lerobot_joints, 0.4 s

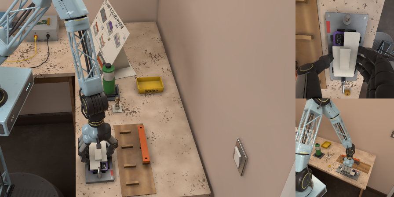R joints -23 36 -37 134 53 26 109, 513 -74 890, 0 0 -100, -98 -21 0, 66, tips 0 -45 175, 30 44 178, 0 44 178, -30 44 178. Torso joints 543. Camera 750 -1173 2114, -3 77 -64, 100 7 4
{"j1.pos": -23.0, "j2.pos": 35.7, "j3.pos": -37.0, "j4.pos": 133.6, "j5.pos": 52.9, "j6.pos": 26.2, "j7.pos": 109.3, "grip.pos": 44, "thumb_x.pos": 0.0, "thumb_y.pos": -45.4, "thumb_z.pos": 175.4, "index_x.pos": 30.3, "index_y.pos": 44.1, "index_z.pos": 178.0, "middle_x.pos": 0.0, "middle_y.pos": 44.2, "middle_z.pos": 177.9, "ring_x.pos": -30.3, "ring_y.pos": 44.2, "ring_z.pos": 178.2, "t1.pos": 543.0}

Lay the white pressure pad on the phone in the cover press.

{"j1.pos": -22.2, "j2.pos": 36.1, "j3.pos": -36.1, "j4.pos": 133.5, "j5.pos": 53.8, "j6.pos": 25.6, "j7.pos": 108.5, "grip.pos": 34, "thumb_x.pos": 0.0, "thumb_y.pos": -24.7, "thumb_z.pos": 171.6, "index_x.pos": 30.3, "index_y.pos": 31.5, "index_z.pos": 176.1, "middle_x.pos": 0.0, "middle_y.pos": 31.7, "middle_z.pos": 175.9, "ring_x.pos": -30.3, "ring_y.pos": 31.8, "ring_z.pos": 176.7, "t1.pos": 543.0}
